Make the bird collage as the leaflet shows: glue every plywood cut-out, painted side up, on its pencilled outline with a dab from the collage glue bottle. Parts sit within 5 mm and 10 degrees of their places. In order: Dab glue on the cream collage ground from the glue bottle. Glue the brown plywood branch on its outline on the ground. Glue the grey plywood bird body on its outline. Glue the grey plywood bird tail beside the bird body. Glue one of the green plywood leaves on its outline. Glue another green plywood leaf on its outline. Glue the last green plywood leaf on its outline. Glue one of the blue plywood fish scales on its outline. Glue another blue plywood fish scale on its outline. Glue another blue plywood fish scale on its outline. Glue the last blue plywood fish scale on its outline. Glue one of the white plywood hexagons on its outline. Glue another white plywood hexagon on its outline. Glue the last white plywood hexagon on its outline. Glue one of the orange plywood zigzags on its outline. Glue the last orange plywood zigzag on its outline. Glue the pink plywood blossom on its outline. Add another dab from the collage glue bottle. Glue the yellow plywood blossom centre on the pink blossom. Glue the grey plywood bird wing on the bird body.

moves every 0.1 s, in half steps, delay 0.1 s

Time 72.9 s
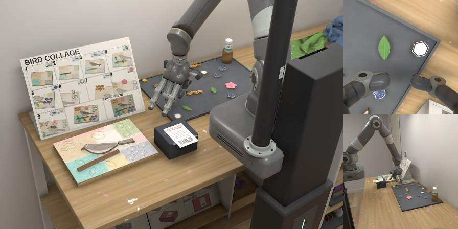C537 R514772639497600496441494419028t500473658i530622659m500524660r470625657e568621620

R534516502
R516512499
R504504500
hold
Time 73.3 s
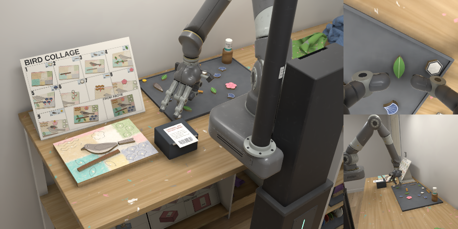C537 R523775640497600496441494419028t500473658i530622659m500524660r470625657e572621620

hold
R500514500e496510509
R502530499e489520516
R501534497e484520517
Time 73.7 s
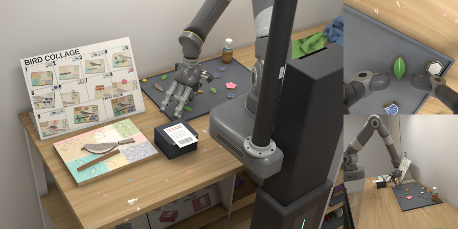C537 R523776640497600496441495419028t500473658i530622659m500524660r470625657e571622621

R499528498e485516514
R502522499e487514510
R500516500e490510506
R500510500e495506503
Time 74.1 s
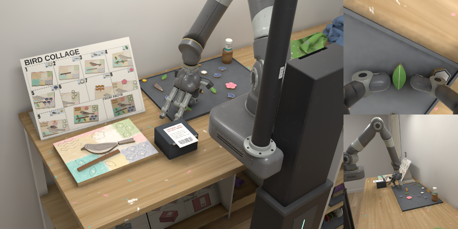C537 R523782640497600495441495419028t500473658i530622659m500524660r470625657e568626624

Re498502501
Rt500500501
hold
Rt500504501i500503498m500496500
Rm500495500
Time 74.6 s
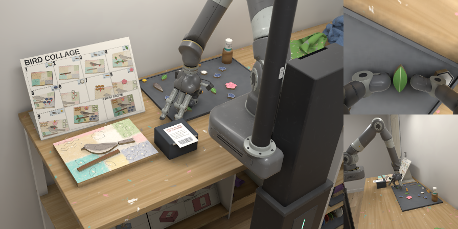C537 R523783640497600496441495419028t500473657i530622659m500524660r470625657e568627625

Rt500504501m500495500
Rt500504500m500495500
Rm500495500
Rt500504500m500495500
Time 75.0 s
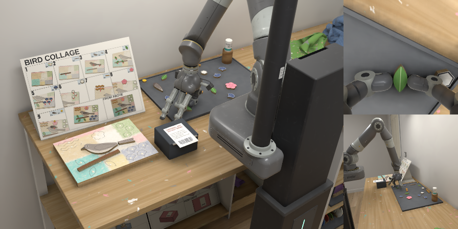C537 R523783640497600496441495419020t500476658i530624657m500519660r470625657e568627625

Rt500499500m500499500
Rt500501499i500498502m500497498r500498502
R499500498i500493506r500494505
R499490498t500503499m500496498r500493506
R499476498i500492506r500492506
R493462497500498500500i500492506m500497499r500492506
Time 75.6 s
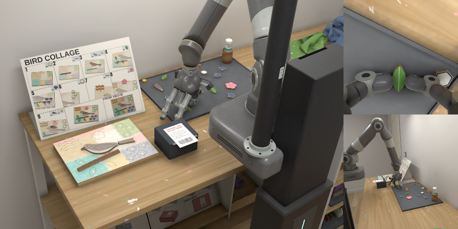C537 R523782640497600496441495419014t500477657i530620661m500515659r470620660e568626624

R485454495i500492506m500497499r500492506
R464460487500498500500t500502499i500492505r500493505
R441470480500498500500t500503499i500493504m500496499r500493505
R419484472500496500500i500495503r500494504
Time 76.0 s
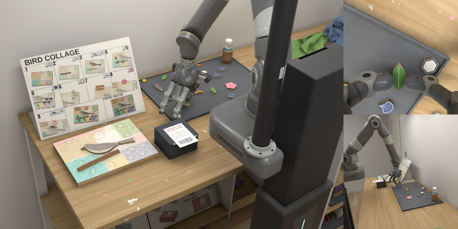C537 R519774638497600496442495418014t500478658i530611668m500515659r470611667e570621620

R408496461500496500500
R408500442500496500500
R411500424500496500500
R417500410500494500500
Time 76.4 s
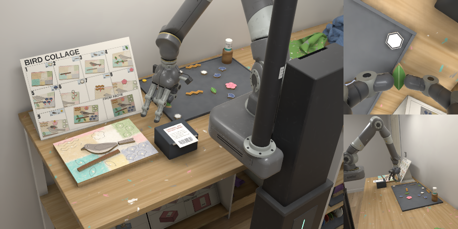C537 R499772629497600496445495417013t500478658i530606671m500515660r470606671e557622617

R426500402
R432500397498496501500
R435500394498494501500
R438500392500494500500e441504461
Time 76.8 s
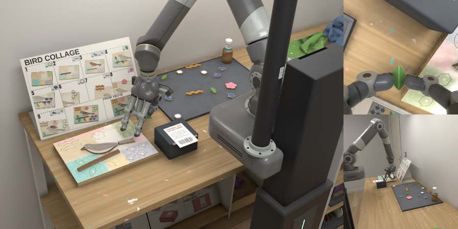C537 R482772607498600496448495415013t500478658i530606671m500515660r470606671e542622610

R442500390501494502500e443506457
R443500389e444506455
R444498391498496501500e445510452
R449500398498494501500e448512454
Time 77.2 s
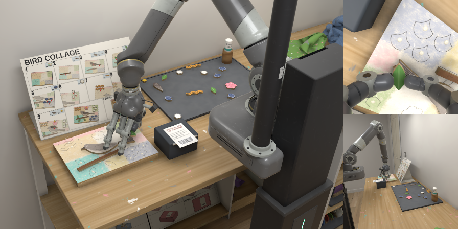C537 R469772582498600496451496413013t500478658i530606671m500515660r470606671e528624600

R454500406
R461502421500496500500
R467508436
R477516455498498501500
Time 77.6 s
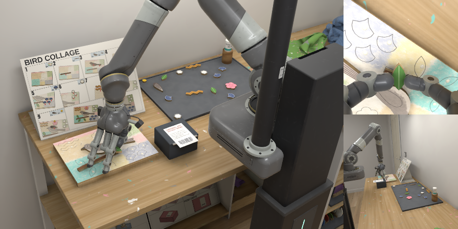C537 R458772562498600496454496412013t500478658i530606671m500515660r470606671e517627590

R487520475498498501500
R495512489
hold
hold
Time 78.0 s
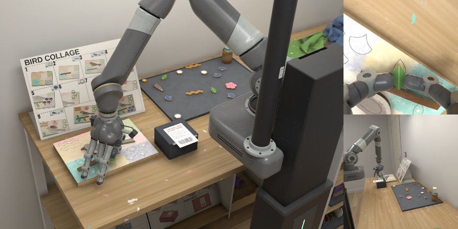C537 R455776554498600495455495411013t500478658i530606671m500515660r470606671e512630586

R501500502
hold
hold
R501500502
hold
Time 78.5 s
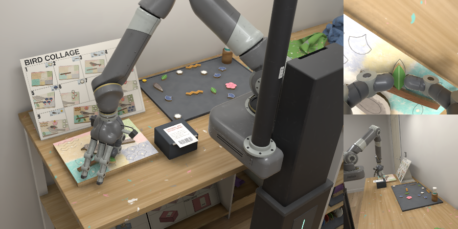C537 R455775555498600495455495411013t500478658i530606671m500515660r470606671e512630586

hold
hold
R500510500500504500500
R499520498500508500500
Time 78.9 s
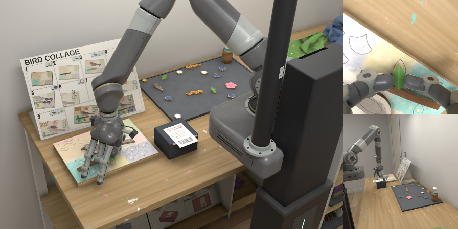C537 R455776555498600495454495411013t500478658i530606671m500515660r470606671e512630587

R499518498
R501512497
hold
R500504500
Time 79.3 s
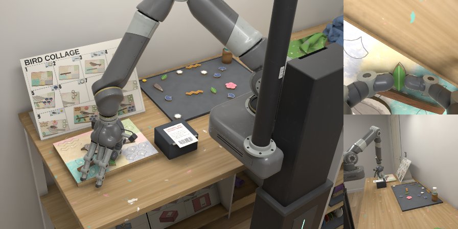C537 R455779555498600495452495413013t500478658i530606671m500515660r470606671e510632586

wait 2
Rt500501500m500498499
R500506500t500499500m500499500
Rt500498500m500502500
Rt500497500m500503500
Rt500496500m500505500
hold
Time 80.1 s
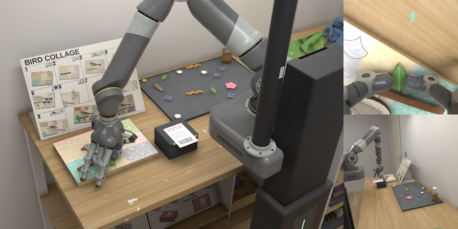C537 R454779555497600495452494413016t500477657i530606671m500516660r470606671e510632586

R502498499t500497500m500503500
R504480502502502499500i500509494m500506500r500506496
R507462512502504499500i500514491r500513491
R525462541502508499500i500514490r500516488
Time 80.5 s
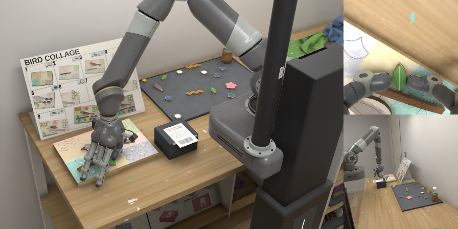C537 R455778555497600495451494413024t500474657i530607670m500521660r470607670e511631586

R545474573500512500500i500510492r500512490
R559488595497516499500i500505495r500507494
R567496605497518499500i500503497r500504497
R569500608500516500500
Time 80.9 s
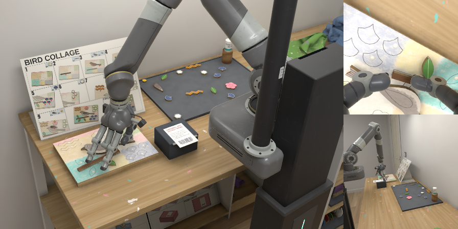C537 R464772569497600495443494418029t500473657i530619662m500525660r470622659e522624592

R570500610500518500500i500506495
R571500607500518500500
R571500607500518500500t500501500
R574500605500518500500
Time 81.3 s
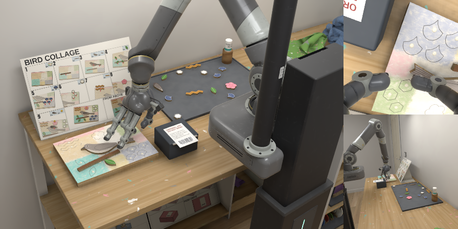C537 R479772594495600495433493426029t500473657i530621660m500525660r470625657e536620603

R577500603500518500500
R579500602500518500500i500501499
R580500599500518500500
R583500597500518500500
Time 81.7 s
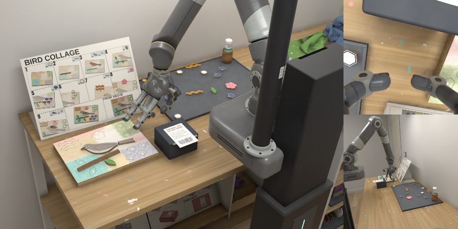C537 R496771617494600495423492436028t500473657i530624657m500525660r470625657e552619611

R585500596500518500500
R586500593500518500500
R589500591500518500500
R592500589500518500500e576512521
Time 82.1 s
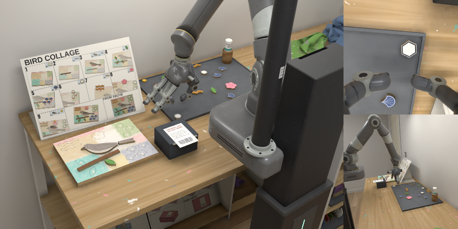C537 R515771638493600496415491448028t500473657i530623658m500525660r470625657e568619618

R592500589500518500500
R590500585500518500500
R585500581500516500500
R576502570500514500500
